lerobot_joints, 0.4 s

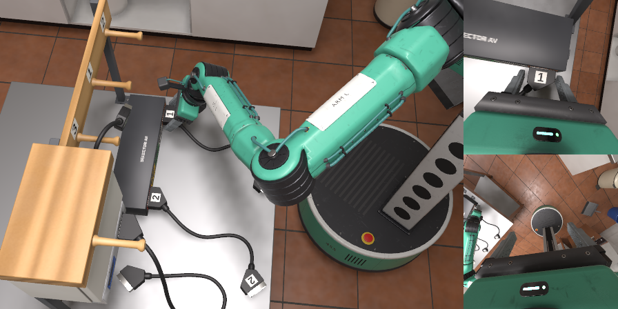R joints 129 13 -94 86 -53 98 -107, 501 25 548, 0 0 -100, 0 -100 0, 110. L joints 25 78 -54 106 39 -57 79, 518 557 34, 40 28 -87, 58 -81 0, 66. Torso joints 749. Camera -38 1026 1209, 27 -37 -89, -76 -65 4
{"right_j1.pos": 128.9, "right_j2.pos": 13.4, "right_j3.pos": -94.1, "right_j4.pos": 85.6, "right_j5.pos": -52.6, "right_j6.pos": 97.8, "right_j7.pos": -106.6, "right_grip.pos": 100, "left_j1.pos": 25.5, "left_j2.pos": 78.2, "left_j3.pos": -53.5, "left_j4.pos": 106.3, "left_j5.pos": 39.0, "left_j6.pos": -57.4, "left_j7.pos": 78.6, "left_grip.pos": 60, "t1.pos": 749.2}

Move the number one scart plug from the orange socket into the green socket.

{"right_j1.pos": 128.9, "right_j2.pos": 13.4, "right_j3.pos": -94.1, "right_j4.pos": 85.6, "right_j5.pos": -52.6, "right_j6.pos": 97.8, "right_j7.pos": -106.6, "right_grip.pos": 100, "left_j1.pos": 25.4, "left_j2.pos": 77.8, "left_j3.pos": -53.6, "left_j4.pos": 105.8, "left_j5.pos": 38.8, "left_j6.pos": -57.1, "left_j7.pos": 78.5, "left_grip.pos": 60, "t1.pos": 749.2}
